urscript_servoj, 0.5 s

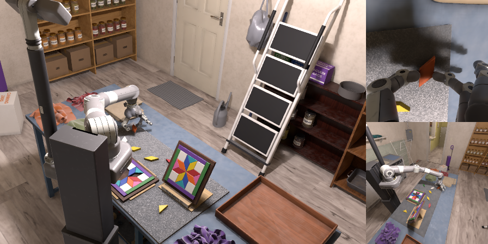R joints -43 105 -81 50 70 84 2, 751 201 53, 5 -3 -100, 82 -56 6, 27, tips 0 -28 158, 30 113 166, 0 22 160, -30 112 167. Torso joints 979. Base. Camera -960 -677 1435, 78 25 -57, 34 -94 6
servoj([-0.7591, 1.8268, -1.4193, 0.8748, 1.2248, 1.4661, 0.0357])
rq_move(210)
set_thumb([0.000, -0.028, 0.158])
set_index([0.030, 0.113, 0.166])
set_middle([0.000, 0.022, 0.160])
set_ring([-0.030, 0.112, 0.167])
set_torso([0.979])
set_base([0.000, 0.000, 0.0000])

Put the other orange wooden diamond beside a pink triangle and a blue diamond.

servoj([-0.9974, 1.7674, -1.3454, 1.3589, 1.2765, 1.4872, -0.2643])
rq_move(234)
set_thumb([0.000, -0.025, 0.157])
set_index([0.030, 0.111, 0.167])
set_middle([0.000, 0.019, 0.159])
set_ring([-0.030, 0.116, 0.164])
set_base([0.000, 0.000, -0.0001])
